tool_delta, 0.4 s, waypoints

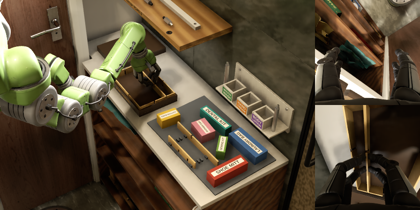R -47 1310 1569, 22 97 14, -83 26 -50, 0, tips 18 -8 146, 18 7 146, -18 7 145, -18 -8 146. L -307 1382 1498, 32 93 19, -93 27 24, 126, tips 18 74 147, 18 -74 147, -18 -74 147, -18 74 147. Base. Camera 2152, -1 68 74, 100 1 0

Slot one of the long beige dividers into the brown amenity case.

R500500501500500500505t500497500i500502500m500502500r500497500 L500500500500500500500 B500500500
